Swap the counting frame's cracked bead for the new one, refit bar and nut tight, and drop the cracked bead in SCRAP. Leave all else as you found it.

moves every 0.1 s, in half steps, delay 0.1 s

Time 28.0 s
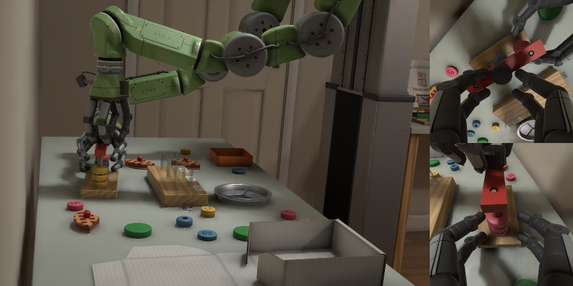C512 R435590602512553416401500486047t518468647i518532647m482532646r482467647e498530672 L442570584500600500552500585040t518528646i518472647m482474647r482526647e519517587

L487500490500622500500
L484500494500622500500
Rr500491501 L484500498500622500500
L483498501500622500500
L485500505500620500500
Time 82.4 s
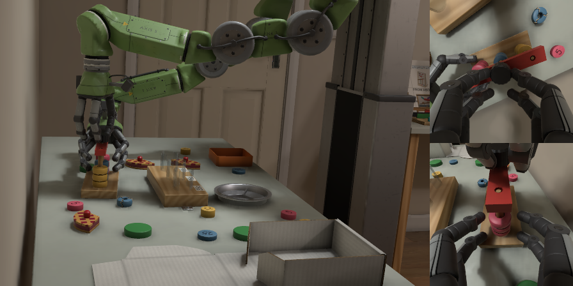C512 R436590602513552416401500485047t518468646i518532647m482533646r482468646e497528672 L435569587500600500463500407027t519520647i518477647m482481646r482518646e511511588

L513500514500622500500t499495499i501506499m500503500r500496499
L514500511500622500500t499492498i501509498m500506498r500494498
Rm500504502 L517502508500622500500m500506498r500494498
L519502505500624500500t500494498i501507498m500503499r500498499
L521500502500624500500t500495498i501505498m500499500r500501500
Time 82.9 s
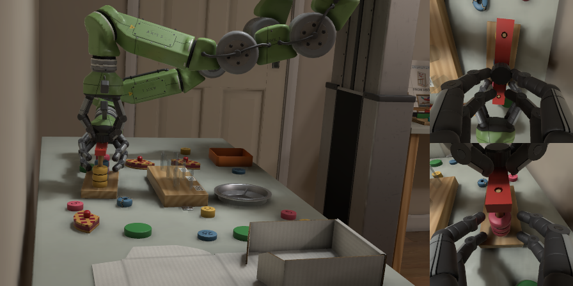C512 R436590602513552416401500485047t518468646i518532647m482532647r482468646e497528672 L439569590499600500400499501025t518520647i518478647m482486644r482512644e515517590

L517502499499610498500t500497499i500503499
L512502497499586498500t499500500i500501500m500499500r500501500
L507500497500556500500t500501500i500499500m500499500
L504500498502526499500t500502500i500499500m500498500r500502500
L500500500500494500500t500502500i500498500m500497500r500503500
